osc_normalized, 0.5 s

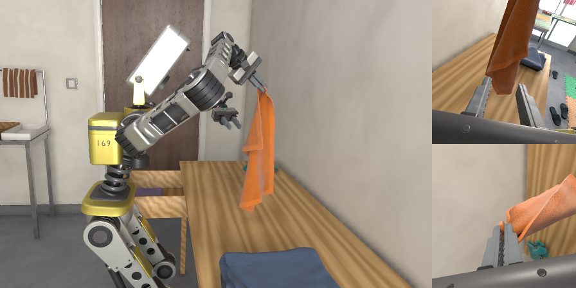R 473 -86 1290, 74 20 -64, -62 -17 -77, 4. L 426 152 1103, 32 -87 -37, -94 -34 0, 37. Base. Camera 171 -1209 1363, 13 96 -24, 99 -12 5

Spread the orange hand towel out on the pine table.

[0.000, 0.000, 0.000, 0.000, 0.000, 0.000, 1.00, 0.000, 0.000, 0.000, 0.000, 0.000, 0.000, 0.32, 0.000, 0.000, 0.000]
